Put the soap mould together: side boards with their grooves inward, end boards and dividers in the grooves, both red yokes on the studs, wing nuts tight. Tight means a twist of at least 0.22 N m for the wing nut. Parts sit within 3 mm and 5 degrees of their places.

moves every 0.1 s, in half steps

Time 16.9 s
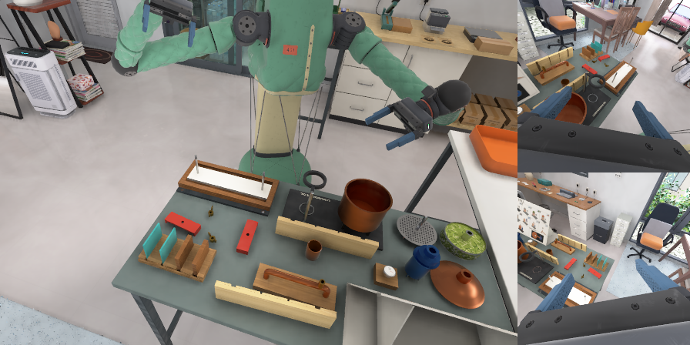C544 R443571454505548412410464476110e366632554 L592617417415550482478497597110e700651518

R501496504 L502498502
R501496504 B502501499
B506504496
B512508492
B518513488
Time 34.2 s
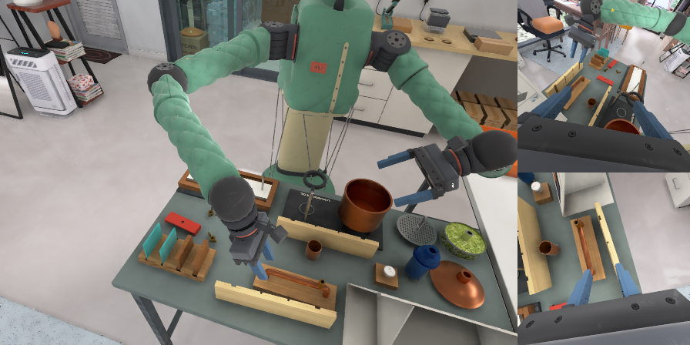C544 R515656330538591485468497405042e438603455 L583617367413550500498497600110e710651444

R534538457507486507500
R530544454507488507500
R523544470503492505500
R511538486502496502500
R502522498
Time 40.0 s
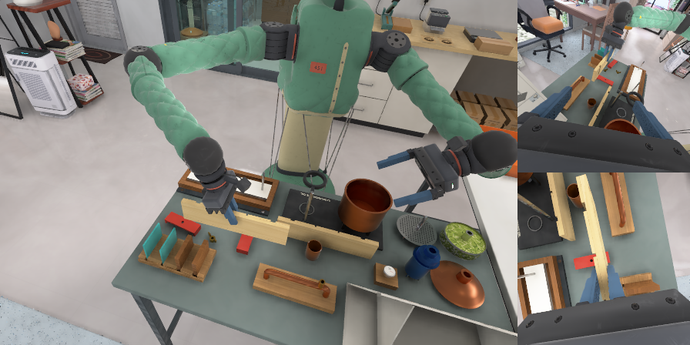C544 R493658370534593490474499404015e410602485 L583617367413550500498497600110e710651444

R478494604502502500500
R478494606
R478494606
R478496608
R480496606502502498500e466504577
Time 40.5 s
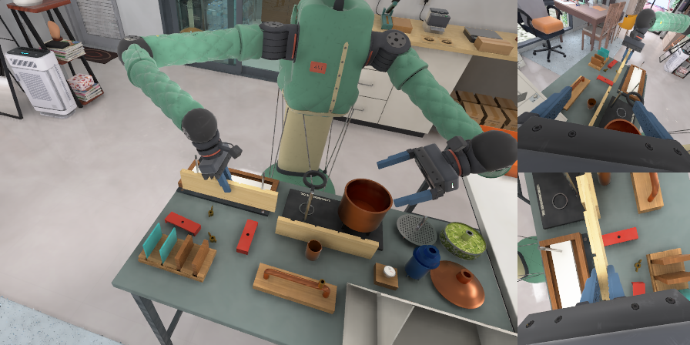C544 R487657398534594490473500404015e397602509 L583617367413550500498497600110e710651444

R481500602e471500576
R484512584
R487526565500500500500
R491536543
R495542528
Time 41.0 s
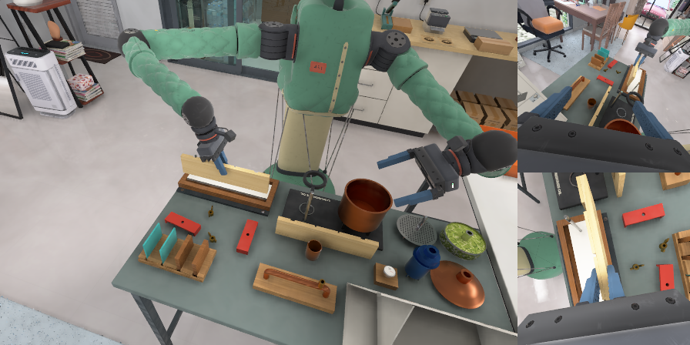C544 R483662418534593490471500404015e391604527 L583617367413550500498497600110e709651444

R499544516
R500542510
R501524506
hold
hold
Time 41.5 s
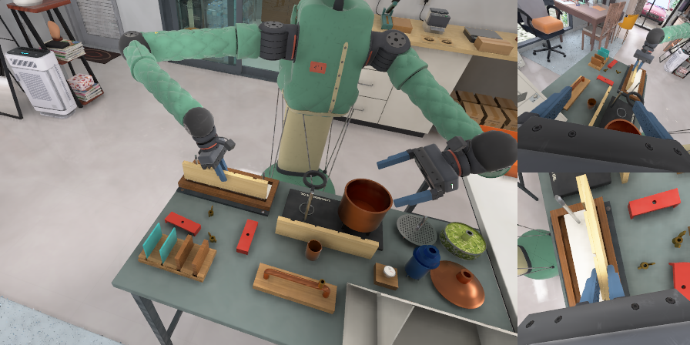C544 R482671421534593490472500404015e390606529 L583617367413550500498497600110e709651444

hold
R502496500
hold
R502496500
R504496501
R504496501
hold
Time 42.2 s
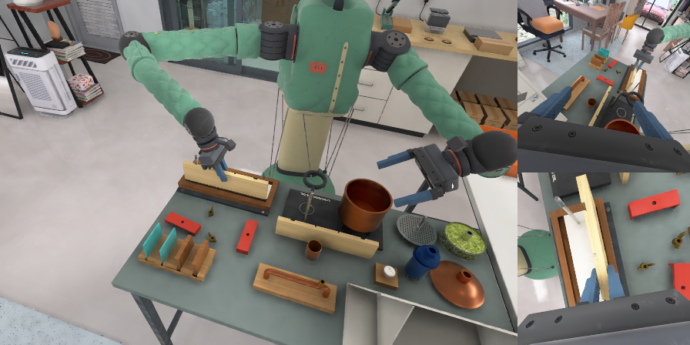C544 R483671420534593490472500404015e391606528 L583617367413550500498497600110e709651444

hold
R502498500
R502502498502502502500
R502504498
R502502500
R502502502
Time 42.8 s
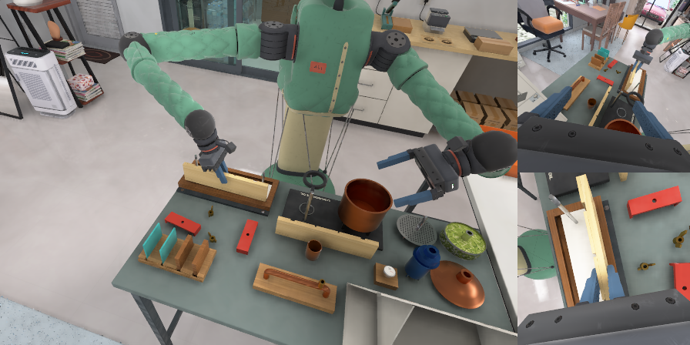C544 R483673420533594490471501404015e391607527 L583617367413550500498497600110e709651444

R502502502
R502504502
R502504502
R502506502
R502506500
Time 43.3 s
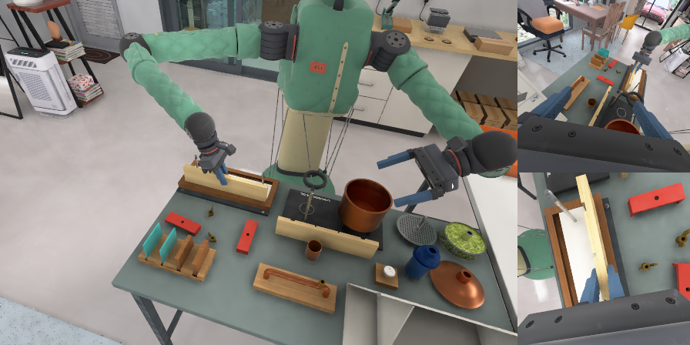C544 R483675420533594490471501404015e391607527 L583617367413550500498497600110e709651444

hold
R502498502
hold
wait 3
R502498502500500502517
hold
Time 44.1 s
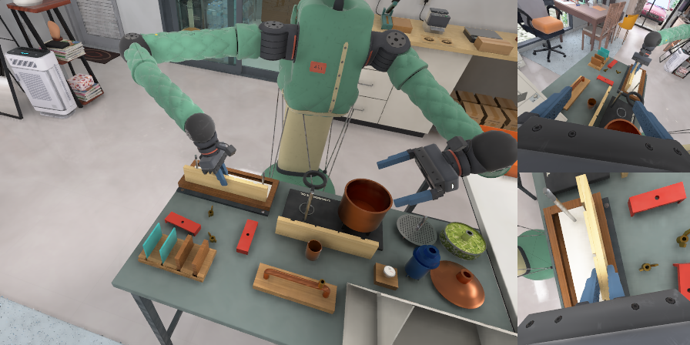C544 R483675420534594490471500404015e391607527 L583617367413550500498497600110e709651444

hold
hold
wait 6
R502496502
hold
hold
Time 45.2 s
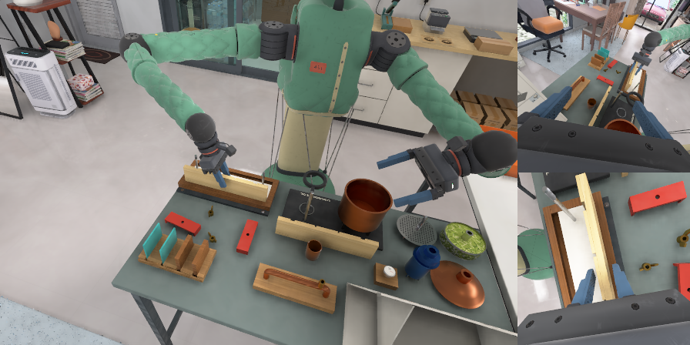C544 R483676420533594490471500404032e391607527 L583617367413550500498497600110e709651444

R502466502500500500510 L517500507497498491500
R504434501e502482490 L535502510493496481500
R517414495e504476476 L548500514491496472500
R535412484e514480454 L554500517489496468500
R560434468e523486427 L556504516490494466500
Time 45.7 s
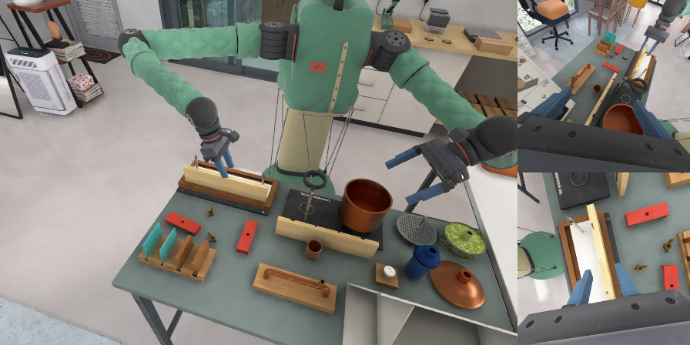C544 R486660418533594490471500404042e392603524 L592618370425565494495504600110e717643445

R583458453e535486401 L555504513489494468500
R594476449 L554504515489494468500
R596480449500498502500 L556502516490494466500
R596478449 L556498518490494466500
R598478450e559486394 L558498518490494466500
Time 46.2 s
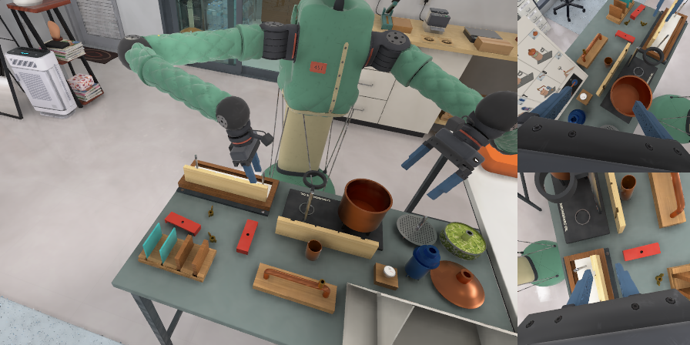C544 R510652404532594491472501404042e402600498 L606620373449584483492516598110e726631448

R596478449 L558498518490496466500
R594480449 L556498518489496468500
R596480447 L556498518489494468500
R596480449500500502500 L556500516490494466500
R594480451e580486412 L554500515492494466500
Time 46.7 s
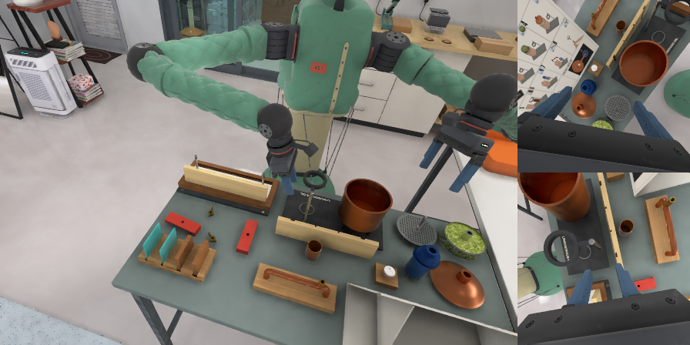C544 R536648389532594491472501404042e419596474 L621620377478593472494528596110e732622451

R596480449 L552502517491496468500
R596484449 L538516513492496476500
R592496451 L519528509496498487500
R585516454 L505522505
R572538460
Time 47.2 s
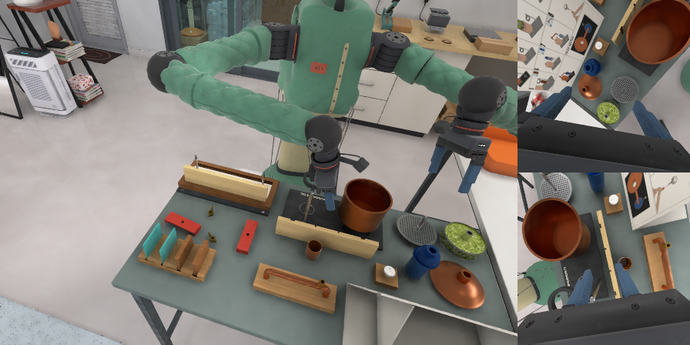C544 R561647375531595491472501404042e441595454 L630625379495594466497534594110e735620454

R551558472500500502500e560526458
R531572485 Le493504495
R514570492498500500500
R504560499 L497494504
R500536502
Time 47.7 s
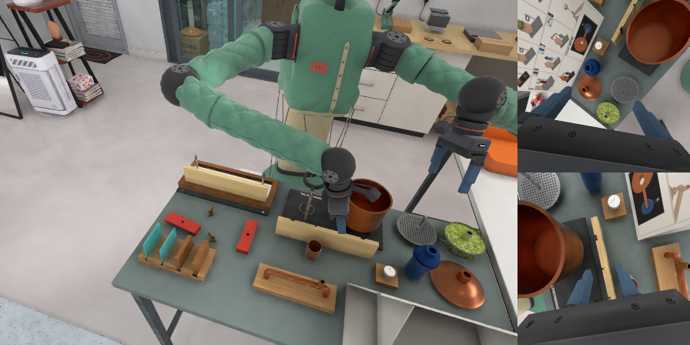C544 R570665370530595491472500404042e449601447 L630625379495594466497533594110e735619454

R500510502
hold
hold
hold
hold
R496496501
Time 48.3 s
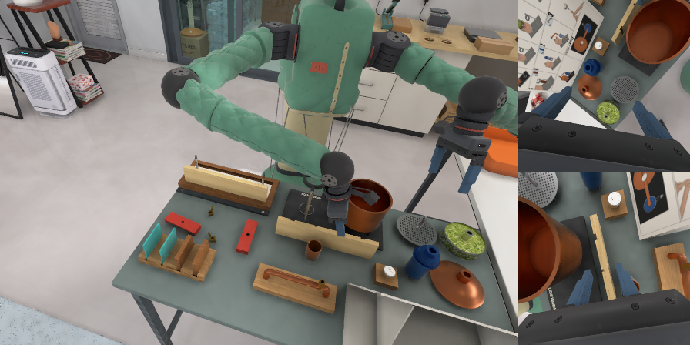C544 R570667370531595491472500404042e450602447 L630625379495594466497533594110e735619454

R493496503 L495494503
hold
L497494504
hold
hold
R500516502
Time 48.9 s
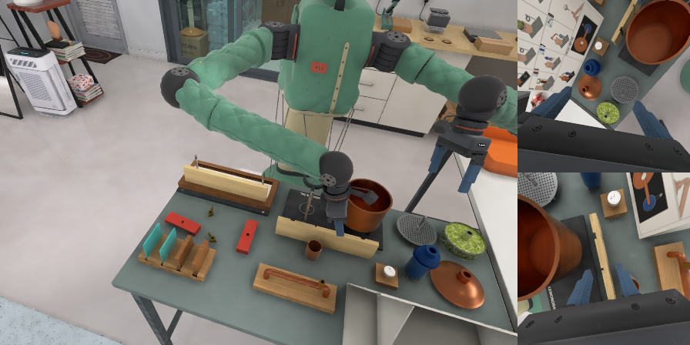C544 R569667370531595491472500404042e449602448 L630625379495594466497533594110e735619454

R500536502
R497540504500500498500
R497536504
R498532502
R500530502 L497496504
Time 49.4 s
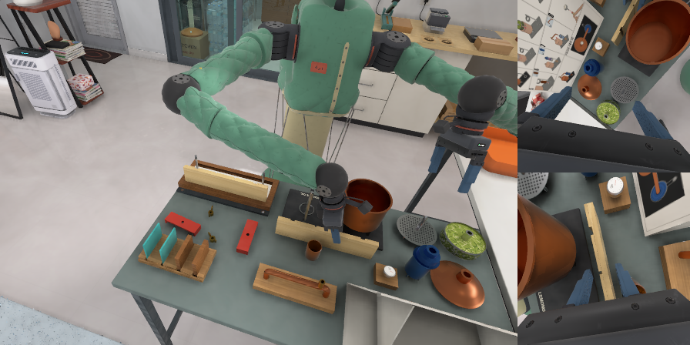C544 R569676370531595491472501404042e449608447 L630625379495594466497533594110e735619454

R499518504
hold
hold
R498496502498500500460
R498496502498500500460
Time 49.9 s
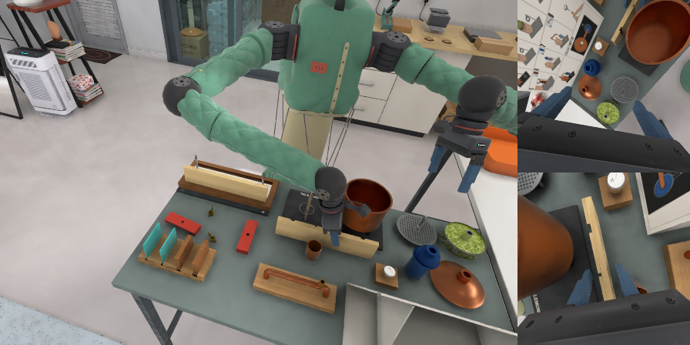C544 R570679370531595491472500404042e449609448 L630625379495594466497533594110e735619454

R500496502500500500460
R500498502500500500467
hold
R498498502
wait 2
R498468502
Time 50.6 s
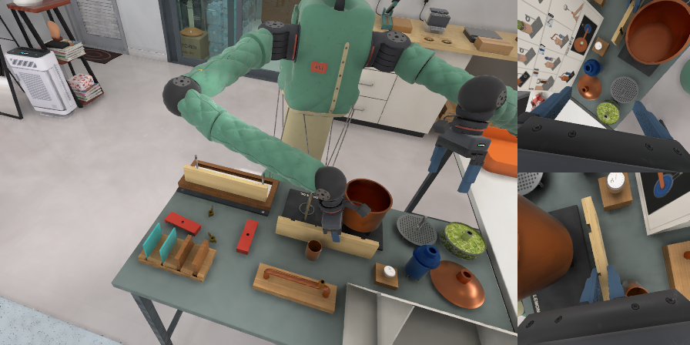C544 R570679370531595491472500404015e449609447 L630625379495594466497533594110e735619454

R498434502
R500402502
R499388504
R499382504e509454495
R498386502e511450496
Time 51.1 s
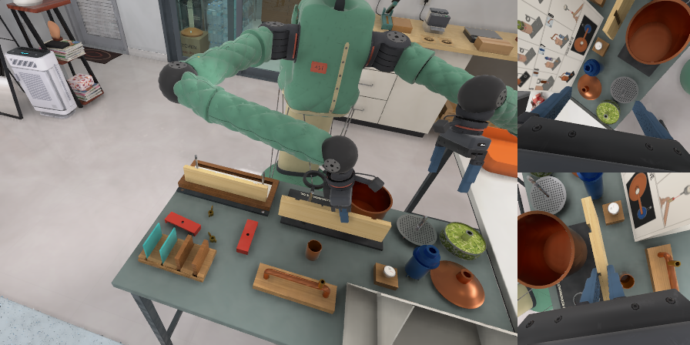C544 R570652370531594491472500404015e448598448 L630625380495594466497534594110e735619454

R498384502
R497388504500502500500
R488410510500512500500
R477434518500524500500
R465466525500532500500
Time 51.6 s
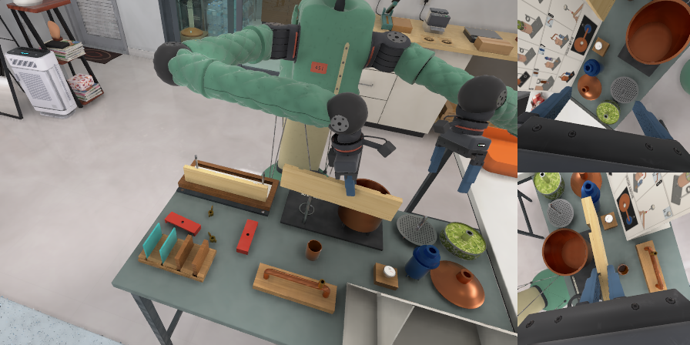C544 R566629373530594487460500408015e446585451 L630625379495594466497533594110e735619453

R461490528500536500500
R460504530500538500500e470492523
R460504530500538500500e472488524
R460502530500538500500
R460504530502538500500
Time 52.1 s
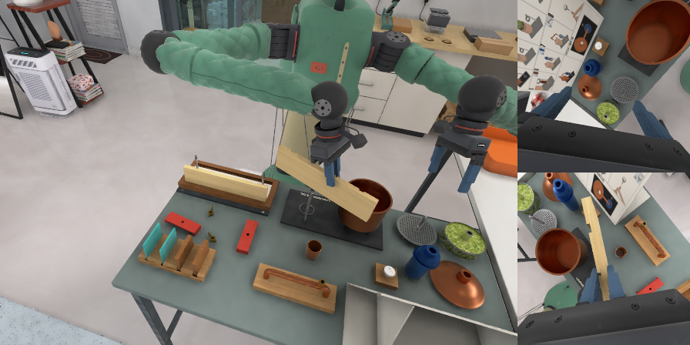C544 R557631379524594478433500426015e436581459 L630625379495594466497533594110e735619454

R460502530500536500500
R458504529500538500500
R458504531500538500500
R460504532502538500500
R460504532502538500500
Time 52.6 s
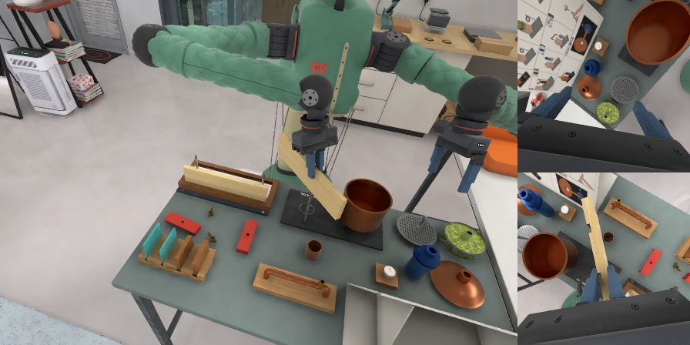C544 R545633388514594470410500457015e429580467 L630625379495594466497533594110e735619454

R458502529500538500500
R458502531500538502500e485492518
R458504533500538502500
R462504532500538500500
R460504532502538500500
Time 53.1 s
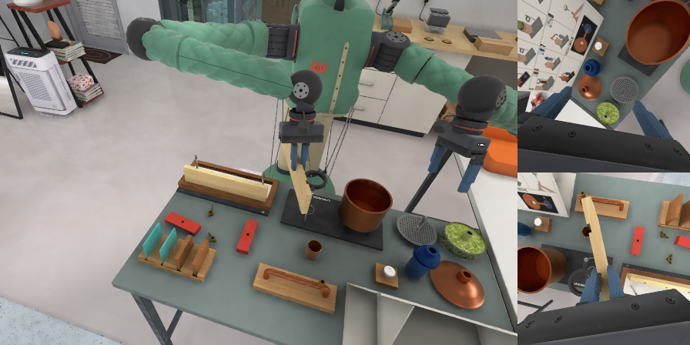C544 R535635396503594467400500492015e423578473 L630625379495594466497533594110e735619454

R458502531502538500500
R460502532500538500500
R460504532500538500500e487500514
R462504532500536500500
R462504534500538500500
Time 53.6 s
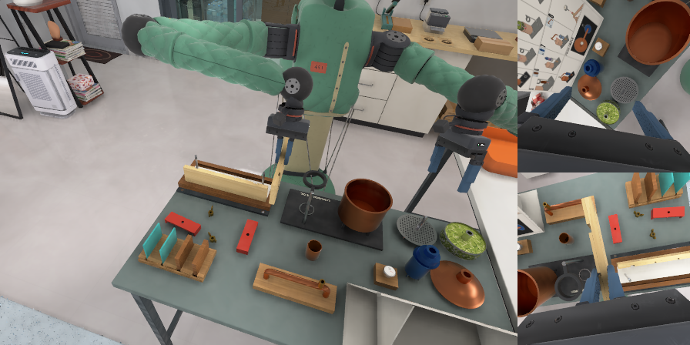C544 R524636404491594468404500528015e417577479 L630625379495594466497533594110e735619454

R460504534502538500500
R460502534502538500500
R460502534500538500500
R460504534500538502500e489500514
R462504534500538500500
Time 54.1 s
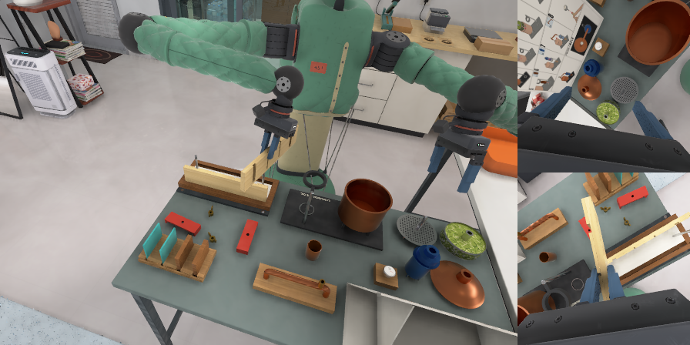C544 R513638413480594473420500560015e413578485 L629625379495594466497533594110e735619454

R462502534500540500500
R462504534502538500500
R462504534502538500500
R462504534500538500500
R463504536500538500500e487504518
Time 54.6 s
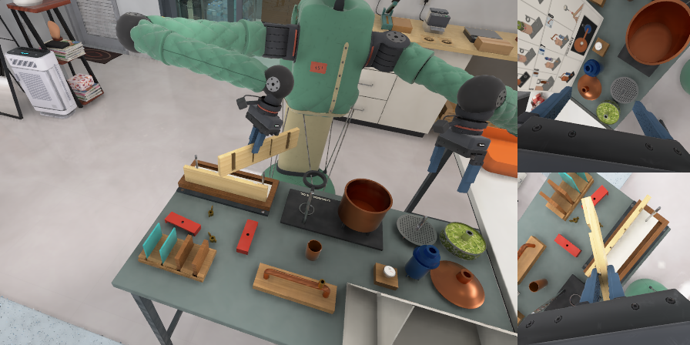C544 R504640421473594481444500583015e408580492 L629625379495594466497533594110e735620454

R463504536500538500500
R462502534500538500500
R464504534502538500500
R463504536502538500500
R464504534500538500500
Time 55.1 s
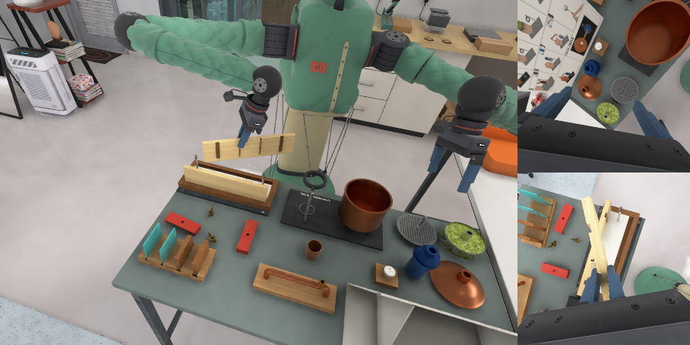C544 R493642430468595493477500597015e403582500 L629625379495594466497533594110e735619454

R464502534500538500500
R465504537500538500500e485508526
R466514535500536500500e488512524
R466524533500536500500e488516524
R473534528500530500500
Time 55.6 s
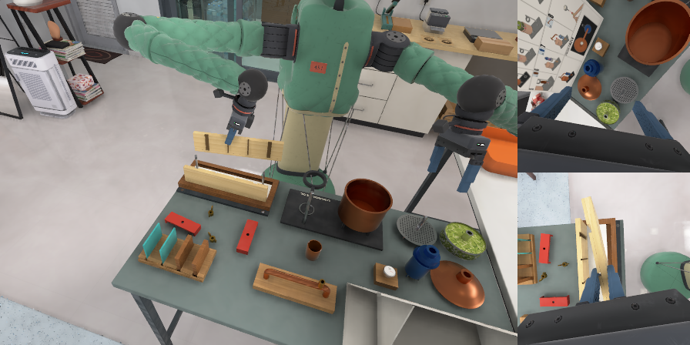C544 R483647440468595505515500599015e398585509 L629625380495594466497534594110e735620454

R480544523500524500500
R485548516500518500500
R490548512500512500500
R496548510500506500500
R499550506500504500500
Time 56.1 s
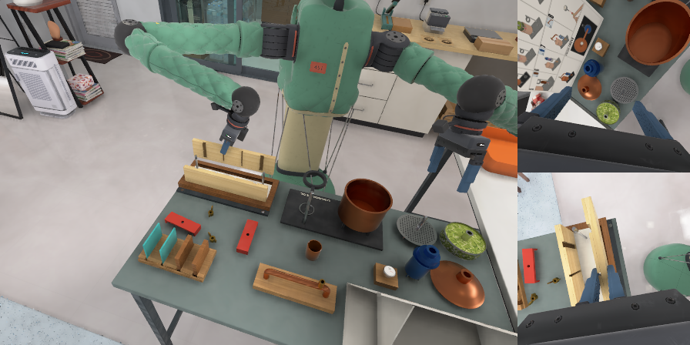C544 R479661443468594509528500596015e396592512 L629625379495594466497533594110e735620453

R499550504e502514488
R500544502500502500500e505510485
R502526502
hold
R502496502
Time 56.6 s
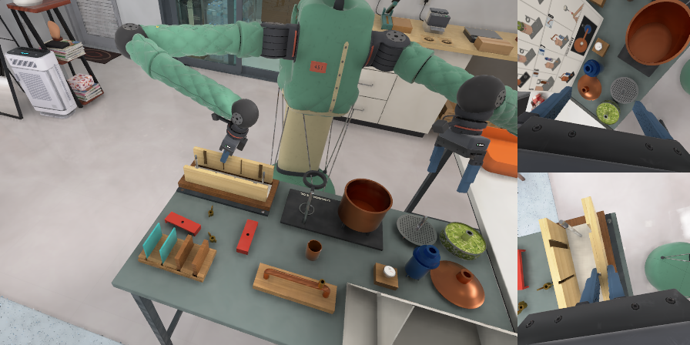C544 R479670443469594510529500596015e396594511 L629625379495594466497533594110e735619454

hold
hold
hold
R504496501
R506496501
hold
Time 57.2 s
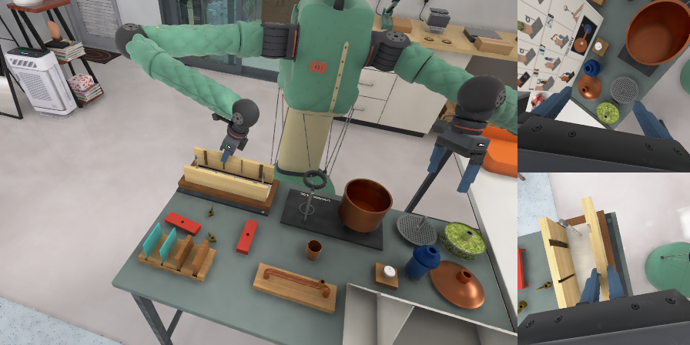C544 R480669443468594510529500596015e397594511 L629625379496594466497533594110e735619454

hold
hold
R502498502498500500500
R502500500
R502502500
R502504502
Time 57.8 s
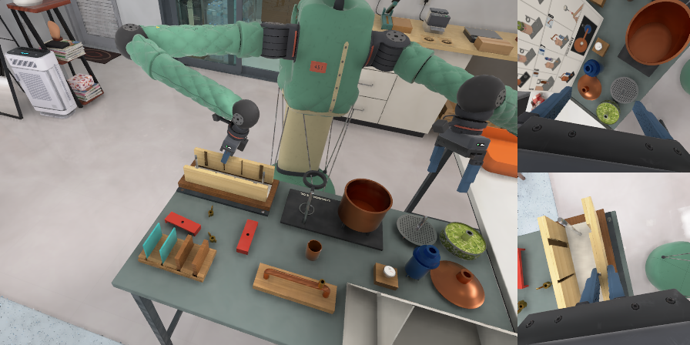C544 R480670443469594509529500596015e397595511 L629625379495594466497533594110e735619454

R502504502
R502504502
R502504500
R502504500
R502506502
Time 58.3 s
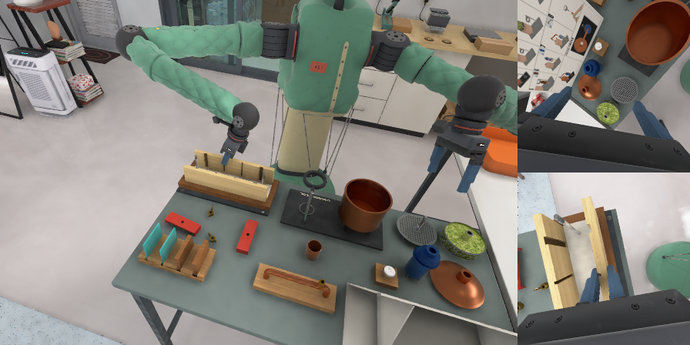C544 R480672443469594509529500596015e397596510 L629625379495594466497533594110e735619454

R502506502
R502502502
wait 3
R500498502500500500517
hold
hold
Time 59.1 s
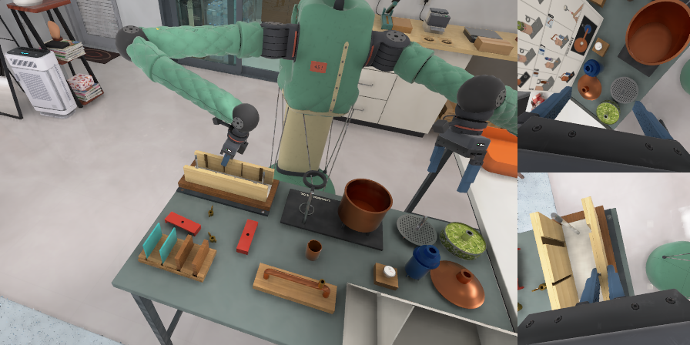C544 R480674443469595509529500596021e397596510 L629625379495594466497533594110e735619454

hold
hold
hold
hold
hold
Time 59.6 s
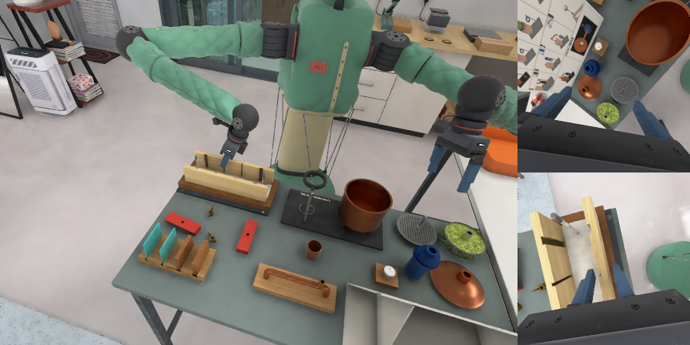C544 R480674443469595509529500596032e397596510 L629625379495594466497533594110e735619454

R502468502
R502438498500498500500
R499434482500490500500e506474491
R496448463500480500500
R495470444500472500500
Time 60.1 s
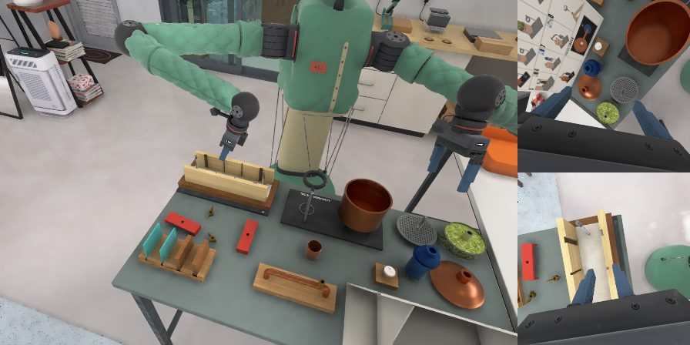C544 R479662439468595507521500598032e397592511 L629625380496594466497534594110e735620453

R495490434500466500500
R492500428500462502500
R492500428498460502500e516492466
R494500428498460500500
R494498430498462500500
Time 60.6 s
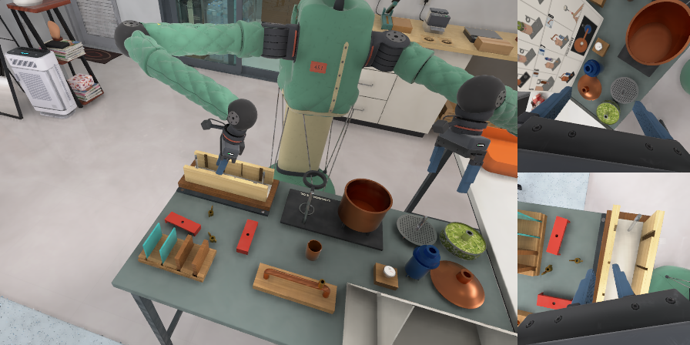C544 R477662419468595496487500599032e400590504 L629625379495594466497533594110e735619453

R494500430498462502500
R494500430498462502500e520498465
R496500430500462502500e518496467
R496500428500462500500e518500467
R494500428498462500500e518502469
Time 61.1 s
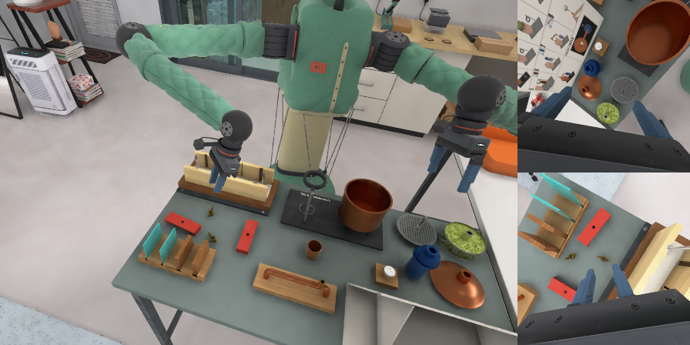C544 R475662399471594485453500588032e404589497 L629625379495594466497533594110e735619454

R494500430498462500500e517500470
R496500428498460500500
R496500428498462502500
R496500430498462502500
R496500430498462500500
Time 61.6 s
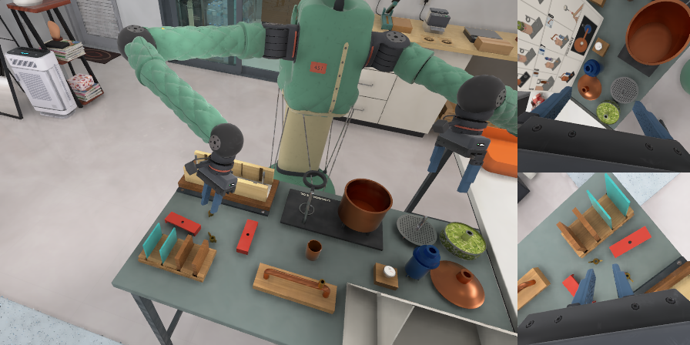C544 R474664380478594475425500566032e407590491 L629625379496594466497533594110e735620453

R496498430498462500500e522504465
R496498430498462500500e525504462
R498500431498462500500e525510462
R495504434498464500500e524512464
R498518455498474500500
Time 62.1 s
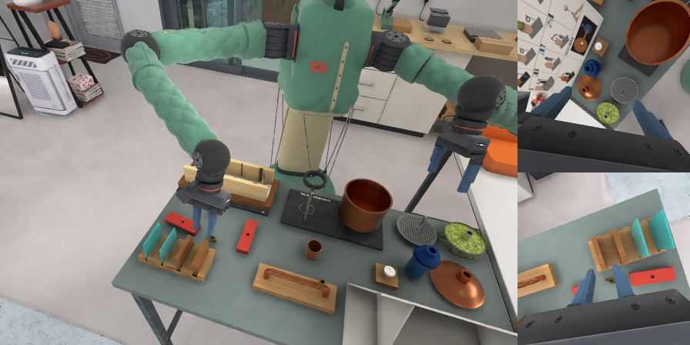C544 R472665360489594468407501536032e412591484 L629625379495594466497533594110e735619454

R500528476498484502500
R500522490
hold
hold
hold
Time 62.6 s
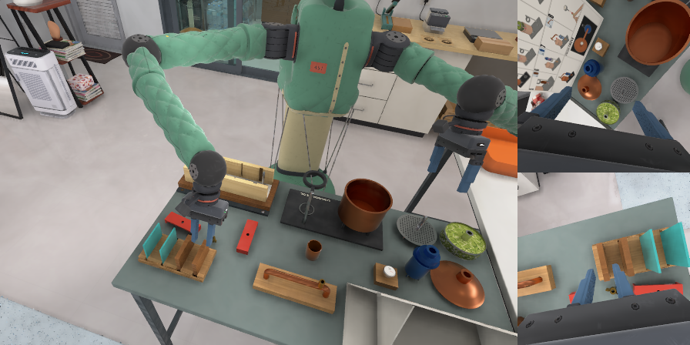C544 R472669357490594467404500529032e413593482 L629625380495594466497534594110e735619454

R501518504
R503538505
R501544504
R502536502
R502520502
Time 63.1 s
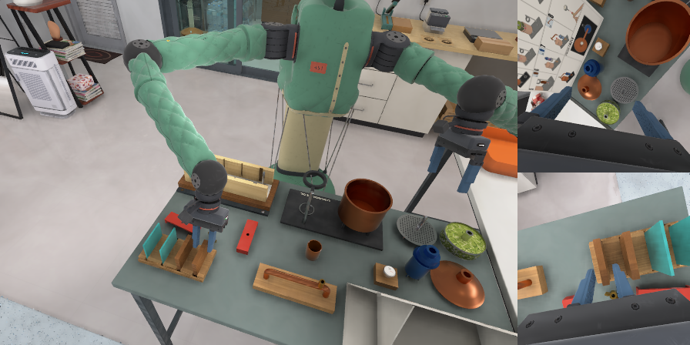C544 R472678357490594467404500529032e413597481 L629625379495594466497533594110e735619454

hold
hold
R499496504500500500468
hold
hold
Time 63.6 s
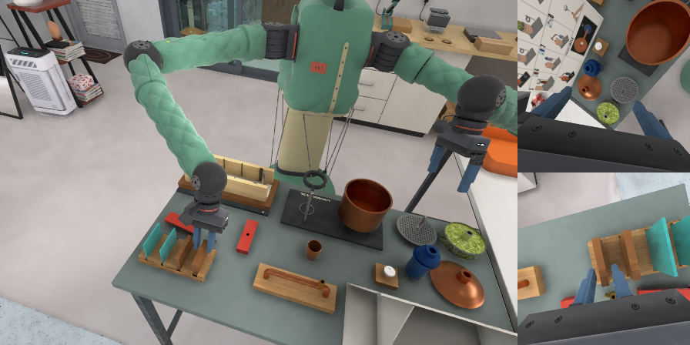C544 R472679357490594467404500529028e413597481 L629625379495594466497534594110e735619454

R502496500
hold
hold
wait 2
R501470504e508488491
R505444509
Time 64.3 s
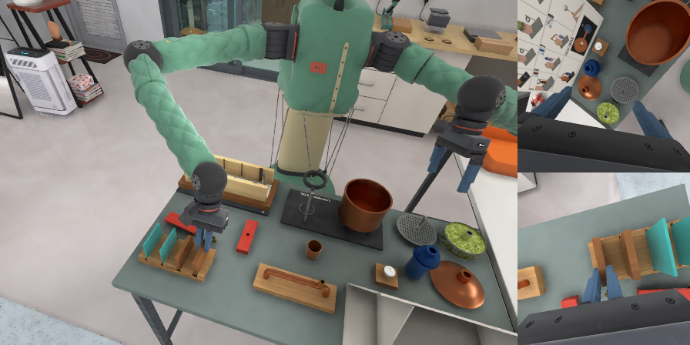C544 R472677357490594467404500529011e413596482 L629625379496594466497533594110e735619454

R517434531
R533444558
R542454576
R546464585e486488522
R548466587e488486520
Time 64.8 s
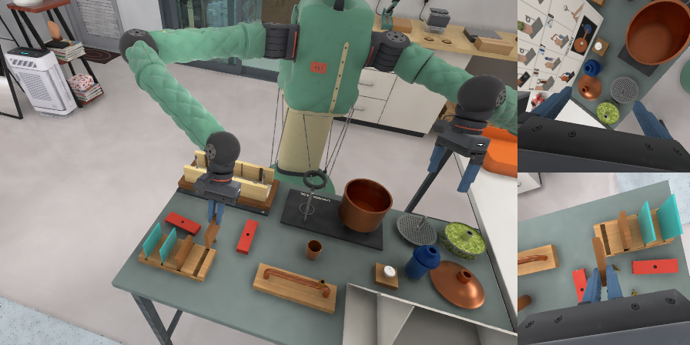C544 R480664372490594466404501529011e408591489 L629625380495594466497534594110e735619454

R550466588e491488517
R552466590e489492518
R550466588e491492515
R550466588e494490511
R550466590e494490511
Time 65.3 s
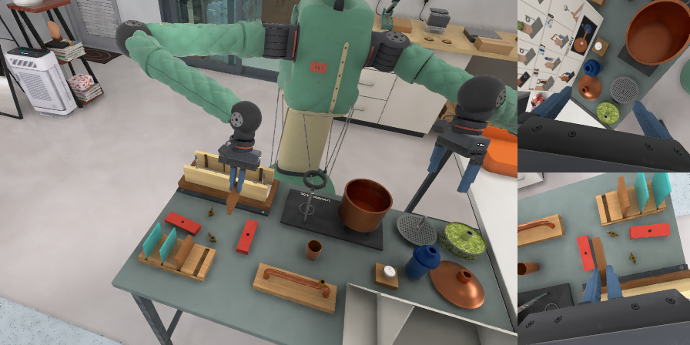C544 R494655395490594466404501529011e404587497 L629625379495594466497533594110e735620454

R550466590502498498500e501488504
R550466590e499486506
R550466588
R548474585
R540490572
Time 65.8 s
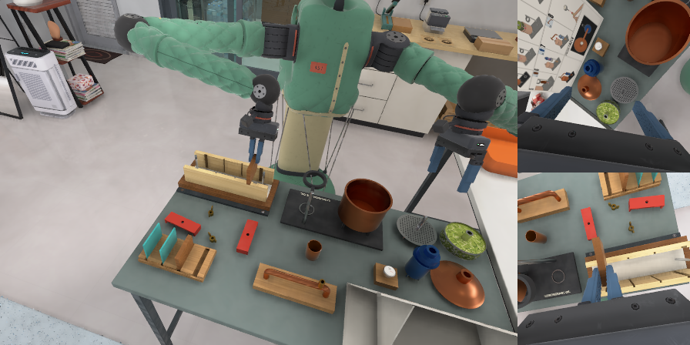C544 R507647419491594466404501528011e403583500 L629625380495594466497533594110e735620453

R531512554
R519532532e507510483
R507538515e507512485
R503524507
hold
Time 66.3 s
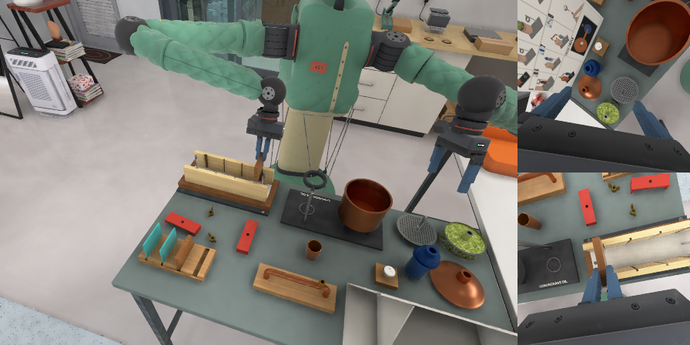C544 R511654427491594467404501528011e403585499 L629625379495594467497533594110e735619453

hold
hold
R500500502500500502500
R499504504
R501506504500500502500
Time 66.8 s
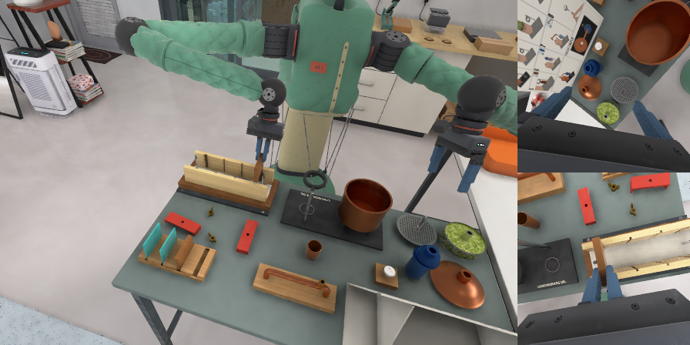C544 R511655427490594467404500528011e404586498 L629625379495594466497533594110e735619454

R502504502
R502504502
R500504502
R500504502
R502504502
